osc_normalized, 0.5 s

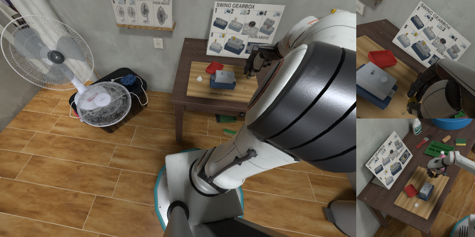R 486 -306 847, 3 0 -100, 95 -30 3, 8, tips 22 53 176, 35 81 177, 10 82 178, -15 61 79, -31 59 72. Camera 7 145 1307, 50 -8 -86, -15 -99 0

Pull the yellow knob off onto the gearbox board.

[-0.056, -0.127, -0.254, -0.001, -0.015, 0.005, 1.00, 0.000, 0.000, 0.000, 0.000, 0.000, 0.000, 0.000, 0.000, 0.000, 0.000, 0.000, 0.000, 0.000, 0.000, 0.000]
